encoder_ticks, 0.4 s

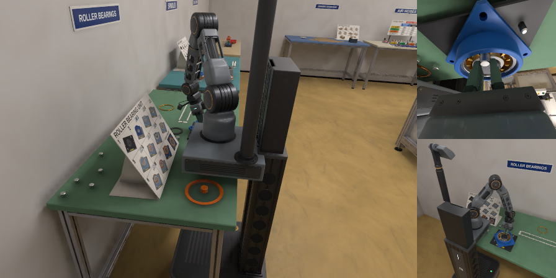R joints 58 30 132 -32 34 -30, 169 -279 78, -34 0 -94, 1 -100 -1, 17. Torso joints 585. Base. Camera 8 1005 677, 8 -87 -49, -99 -12 5
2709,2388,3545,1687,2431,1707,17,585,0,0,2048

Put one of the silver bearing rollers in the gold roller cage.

2709,2416,3541,1666,2410,1731,8,585,0,0,2048
